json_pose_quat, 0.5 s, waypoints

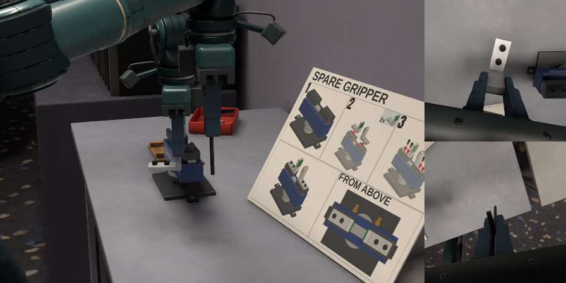R 390 -362 271, 1 0 -100, -17 -99 0, 5. L 402 -103 155, 1 -1 -100, 25 97 0, 23. Base. Camera 144 -1207 541, 27 91 -31, 96 -28 0
{"right": {"position": [0.390, -0.362, 0.271], "rotation": [0.000, -0.996, 0.084, -0.003], "gripper": 0.005}, "left": {"position": [0.402, -0.103, 0.155], "rotation": [0.007, 0.128, 0.992, -0.003], "gripper": 0.023}, "base": [0.000, 0.000, 0.000]}

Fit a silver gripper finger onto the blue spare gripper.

{"right": {"gripper": 0.000}, "left": {"position": [0.429, -0.017, 0.177], "rotation": [0.006, -0.354, 0.935, -0.002], "gripper": 0.000}}
